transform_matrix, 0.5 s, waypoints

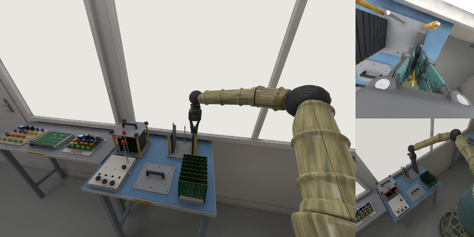R 843 -332 1051, -1 0 -100, -43 -90 0, 12. Base. Camera 138 -25 1554, 85 -23 -48, -26 -97 0
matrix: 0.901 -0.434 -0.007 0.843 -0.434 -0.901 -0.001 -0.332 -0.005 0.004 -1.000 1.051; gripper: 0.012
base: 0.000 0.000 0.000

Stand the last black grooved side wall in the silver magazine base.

matrix: 0.901 -0.434 0.020 0.846 -0.434 -0.901 0.001 -0.335 0.018 -0.010 -1.000 1.050; gripper: 0.000
